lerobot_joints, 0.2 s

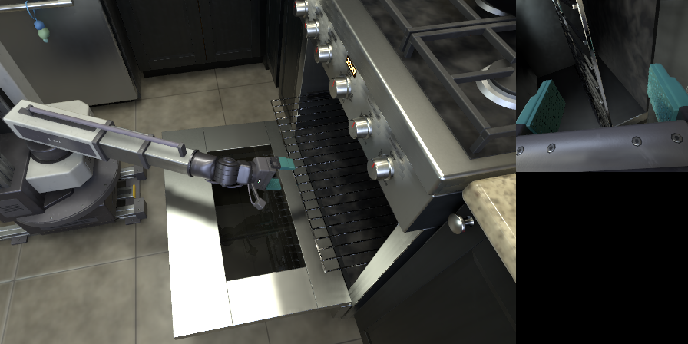R joints 28 120 120 51 -35 33, 784 -305 423, 93 1 -36, -36 0 -93, 94. Torso joints 19. Base. Camera 588 -881 1304, 11 56 -82, 98 -20 0
{"j1.pos": 28.5, "j2.pos": 120.5, "j3.pos": 120.5, "j4.pos": 51.2, "j5.pos": -35.2, "j6.pos": 33.2, "grip.pos": 100, "t1.pos": 18.7, "forward.pos": 0.0, "left.pos": 0.0, "turn_left.pos": 0.0}

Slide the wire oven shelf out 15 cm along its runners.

{"j1.pos": 30.9, "j2.pos": 97.9, "j3.pos": 97.9, "j4.pos": 55.0, "j5.pos": -36.6, "j6.pos": 29.5, "grip.pos": 100, "t1.pos": 18.7, "forward.pos": -0.1, "left.pos": 0.0, "turn_left.pos": 0.0}
